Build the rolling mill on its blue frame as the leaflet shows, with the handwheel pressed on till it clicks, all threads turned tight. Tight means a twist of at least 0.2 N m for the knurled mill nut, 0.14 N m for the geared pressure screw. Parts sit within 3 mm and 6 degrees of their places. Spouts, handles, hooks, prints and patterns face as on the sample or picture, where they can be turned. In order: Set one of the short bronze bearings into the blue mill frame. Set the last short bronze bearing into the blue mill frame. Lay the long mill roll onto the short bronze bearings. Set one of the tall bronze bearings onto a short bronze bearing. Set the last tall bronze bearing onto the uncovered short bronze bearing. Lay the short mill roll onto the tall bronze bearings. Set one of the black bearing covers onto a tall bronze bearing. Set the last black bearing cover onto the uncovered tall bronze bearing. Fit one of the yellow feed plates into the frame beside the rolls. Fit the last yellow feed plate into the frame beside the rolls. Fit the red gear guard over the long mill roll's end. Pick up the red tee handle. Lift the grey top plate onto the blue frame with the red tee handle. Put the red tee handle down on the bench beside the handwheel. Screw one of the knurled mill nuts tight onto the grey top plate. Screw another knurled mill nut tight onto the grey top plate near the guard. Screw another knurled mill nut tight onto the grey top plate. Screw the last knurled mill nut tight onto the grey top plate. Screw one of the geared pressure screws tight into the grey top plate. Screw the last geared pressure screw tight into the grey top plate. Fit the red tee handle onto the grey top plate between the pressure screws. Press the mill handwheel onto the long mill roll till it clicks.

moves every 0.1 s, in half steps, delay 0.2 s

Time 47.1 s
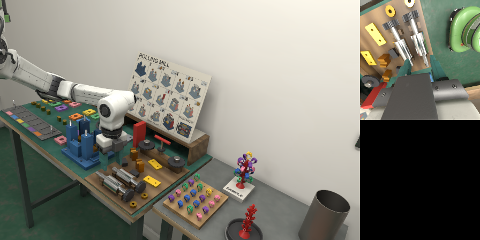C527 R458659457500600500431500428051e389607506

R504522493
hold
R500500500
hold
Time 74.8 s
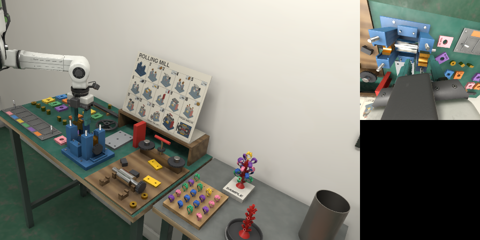C527 R413650517499600500405499531048e332584505

R510506492494500491500
R510512492488500486503
R511518490487500483500
R512522491487498483505
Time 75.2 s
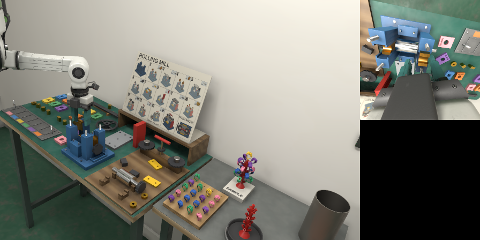C527 R413651517502600498405502531048e331585504

R511524493489498487500
R510524492
R510522492496500495500
R508518491
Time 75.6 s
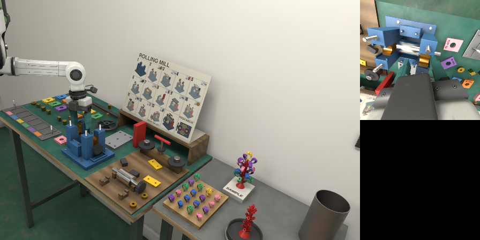C527 R413656517510599491405512530054e328590500

R506512494
R502504497
R501500498
R498494499
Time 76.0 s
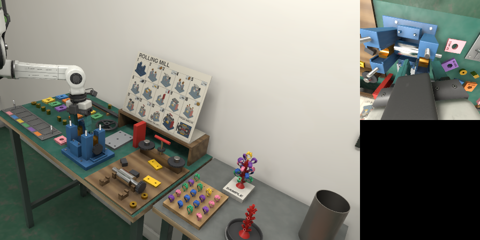C527 R413659517511599491406513530054e328592499

R498476499502498501500
R498456499506500506500
R500450500512500514500
R503450499514498520500
